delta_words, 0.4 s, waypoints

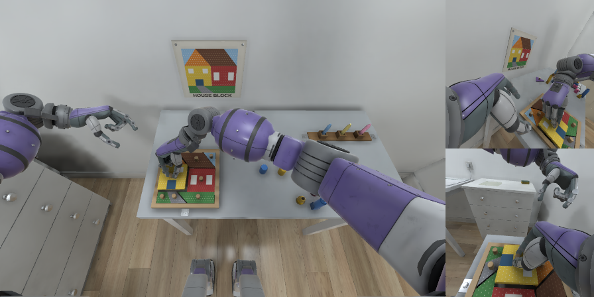R -164 541 232, -7 89 -46, -97 5 25, 2, tips 15 35 125, 16 58 126, 6 44 69, -10 41 61. L -297 456 323, 66 64 -38, -50 0 -87, 38, tips 15 -10 124, 15 -83 125, 6 -44 74, -10 -40 66. Base. Head 0 59. Camera 592, 0 86 52, 100 0 0

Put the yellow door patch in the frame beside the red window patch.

R right 2 down 2 near 1 tipaway 1 ccw 1 close 1t501506498i501494498m500500500r500500500 L right 1 tipaway 0 open 1t500500500i500500500m499500500r500500500 B500500500
